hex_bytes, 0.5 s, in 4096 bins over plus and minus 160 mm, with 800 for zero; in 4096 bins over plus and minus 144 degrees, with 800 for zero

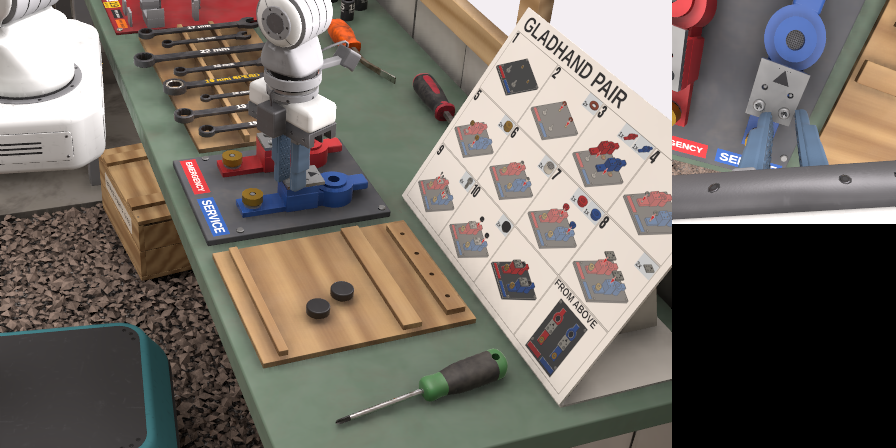R -20 709 1128, 1 100 0, 71 0 -71, 20. Base. Camera 775, 3 57 82, 100 -5 0

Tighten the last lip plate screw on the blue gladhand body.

7FC8177A28018007F2DE0800800800
